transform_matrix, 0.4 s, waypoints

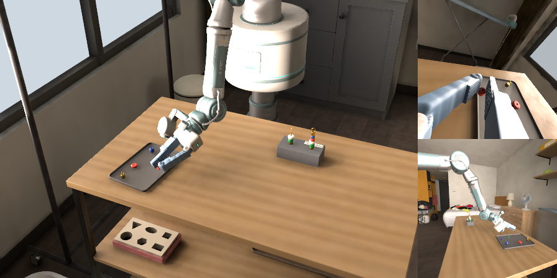R 812 92 62, 88 -22 -41, -19 -98 11, 13. Base. Camera 1719 967 989, -67 -49 -56, -58 82 -3
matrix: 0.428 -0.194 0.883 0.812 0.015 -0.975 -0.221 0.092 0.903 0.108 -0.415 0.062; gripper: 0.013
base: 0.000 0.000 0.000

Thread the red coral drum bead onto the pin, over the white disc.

matrix: 0.429 -0.231 0.873 0.735 -0.001 -0.967 -0.255 0.156 0.903 0.109 -0.415 0.081; gripper: 0.010
